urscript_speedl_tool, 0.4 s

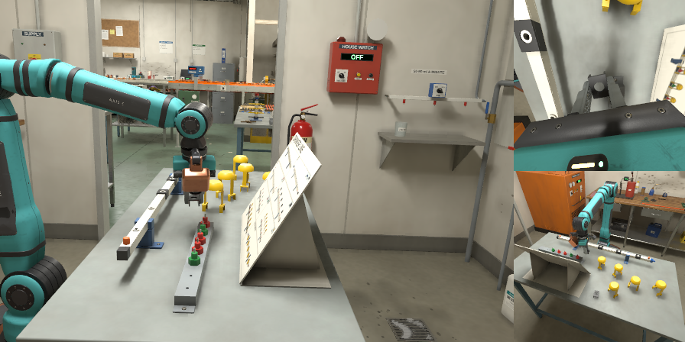R -159 364 1132, -2 99 15, 98 -1 19, 28. Camera 446, 1 24 97, 100 -4 0

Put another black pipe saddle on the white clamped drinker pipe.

speedl(in_tool([-0.093, -0.192, -0.053, -0.03, 0.00, 0.29]), a=5)
rq_move(254)
